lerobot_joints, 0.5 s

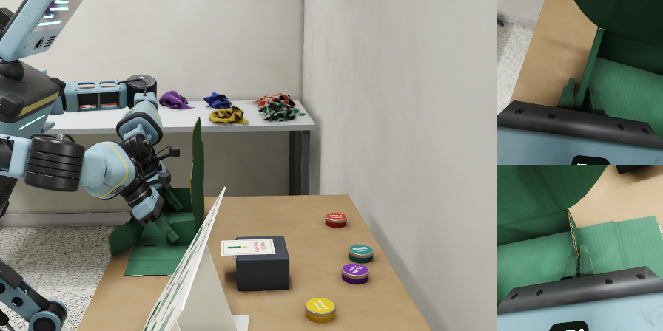R joints 121 32 -111 118 43 -73 97, 533 -115 31, 58 1 -81, 2 -100 0, 2. L joints 123 27 -113 116 51 -83 102, 515 125 27, 52 17 -84, 10 -99 -14, 21. Torso joints 359. Base. Camera 729 -1391 582, -1 96 -28, 100 0 -1
{"right_j1.pos": 120.6, "right_j2.pos": 32.2, "right_j3.pos": -110.6, "right_j4.pos": 117.7, "right_j5.pos": 42.9, "right_j6.pos": -73.0, "right_j7.pos": 97.4, "right_grip.pos": 2, "left_j1.pos": 122.9, "left_j2.pos": 26.6, "left_j3.pos": -112.8, "left_j4.pos": 116.3, "left_j5.pos": 50.6, "left_j6.pos": -82.8, "left_j7.pos": 102.2, "left_grip.pos": 20, "t1.pos": 358.8, "forward.pos": 0.0, "left.pos": 0.0, "turn_left.pos": 0.0}

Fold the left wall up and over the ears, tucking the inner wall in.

{"right_j1.pos": 120.5, "right_j2.pos": 32.2, "right_j3.pos": -110.6, "right_j4.pos": 117.1, "right_j5.pos": 43.7, "right_j6.pos": -72.5, "right_j7.pos": 96.8, "right_grip.pos": 0, "left_j1.pos": 121.1, "left_j2.pos": 24.7, "left_j3.pos": -114.6, "left_j4.pos": 113.6, "left_j5.pos": 49.7, "left_j6.pos": -83.2, "left_j7.pos": 103.6, "left_grip.pos": 23, "t1.pos": 358.2, "forward.pos": 0.0, "left.pos": 0.0, "turn_left.pos": 0.0}
